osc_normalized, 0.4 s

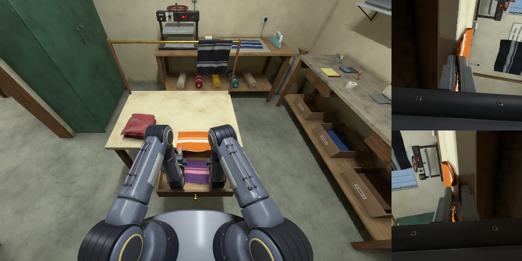R 554 -108 806, 99 0 -17, -17 0 -99, 11. L 553 97 805, 99 0 -17, 17 0 99, 4. Base. Head 0 50. Camera 51 0 1596, 64 0 -77, 0 -100 0

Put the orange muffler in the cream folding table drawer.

[0.021, 0.000, 0.039, -0.002, 0.005, 0.001, 0.59, 0.000, 0.000, 0.000, 0.000, 0.000, 0.000, 0.90, 0.000, 0.000, 0.000, 0.000, 0.000]
